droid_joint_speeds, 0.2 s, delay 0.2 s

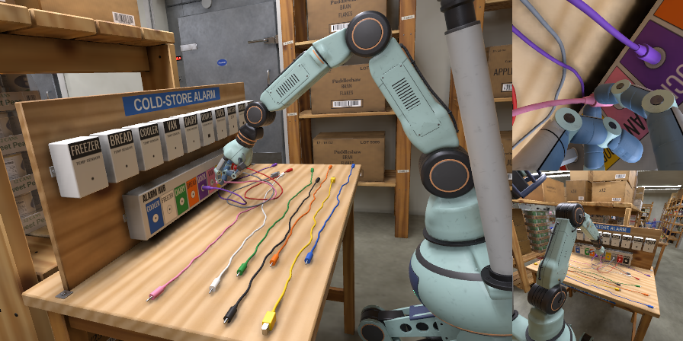R joints 1 10 104 6 18 -8, 597 -8 71, 57 1 -82, 82 3 57, 17, tips 0 28 103, 10 0 142, -12 1 143. Torso joints 81. Base. Camera 103 909 371, 37 -89 -26, -93 -36 -8

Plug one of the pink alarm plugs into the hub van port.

[0.00, 0.04, -0.06, -0.01, 0.02, 0.02, 0.84, 0.000, 0.000, 0.000, 0.000, 0.000, 0.000, 0.000, 0.000, 0.000, 0.000, 0.000, 0.000, 0.00]
